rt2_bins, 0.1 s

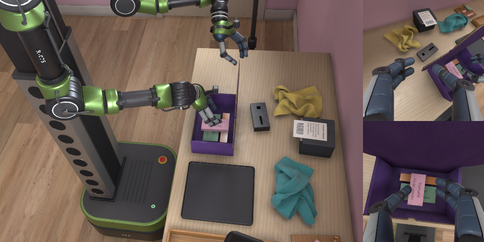R 457 -23 117, 51 4 -86, 19 -98 7, 48, tips 0 -33 145, 12 32 147, -12 32 146. L 527 175 217, 54 -43 -73, -56 -82 6, 36, tips 0 27 145, 12 -26 147, -12 -26 147. Base. Camera 546 -830 1175, -16 58 -80, 99 15 -9

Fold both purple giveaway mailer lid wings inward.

0 131 111 138 132 124 137 174 128 127 128 128 129 128 128 130 128 128 128 128 128 128 128 182 128 128 128 128 128 128 128 128 128 128 128 128
